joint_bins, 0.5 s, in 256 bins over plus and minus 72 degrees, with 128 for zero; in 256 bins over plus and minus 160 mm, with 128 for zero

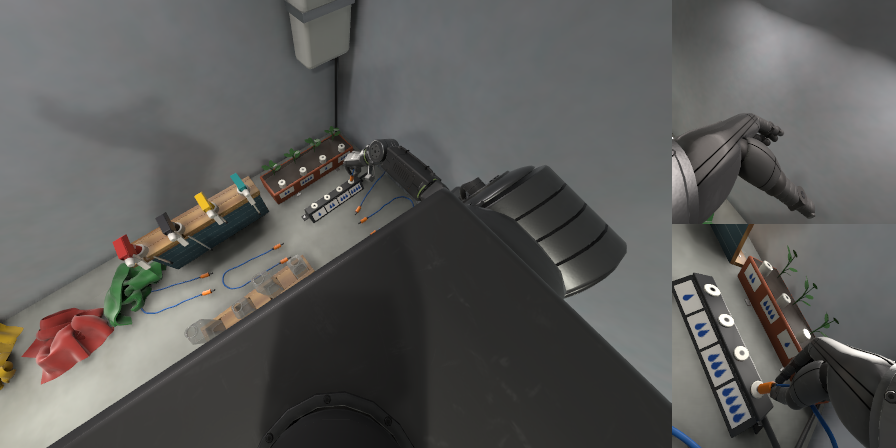R joints 8 34 -7 71 56 -46 -45, 501 -377 86, 5 -10 -99, 88 47 0, 0, tips 13 29 104, 13 47 106, 5 36 62, -8 34 55, -18 33 50. L joints 47 95 -6 143 61 -67 139, 434 281 710, 77 -56 -31, -60 -80 -3, 81, tips 13 10 103, 18 -89 104, 3 -89 105, -11 -90 102, -24 -88 86. Torso joints 916. Base. Head -34 66. Camera 102 -33 783, 34 -23 -91, -56 -83 0

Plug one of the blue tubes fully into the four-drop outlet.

128 128 128 128 128 128 128 0 128 131 128 128 126 127 128 128 124 127 128 125 129 128 125 128 128 128 128 128 128 128 255 128 128 128 128 128 128 128 128 128 128 128 128 128 128 128 128 128 128 128 128 128
